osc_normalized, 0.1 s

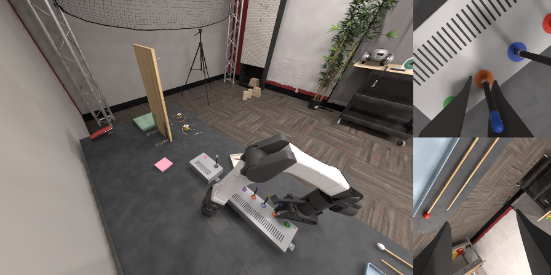R 363 -298 176, 74 4 -67, 37 81 46, 75. L 256 112 65, -18 20 -96, 69 72 2, 24. Camera -112 70 656, 44 63 -64, 82 -57 0

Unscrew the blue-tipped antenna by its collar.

[0.000, 0.000, 0.000, 0.000, 0.000, 0.000, -1.00, 0.001, -0.005, -0.005, 0.011, 0.007, -0.306, 0.36]
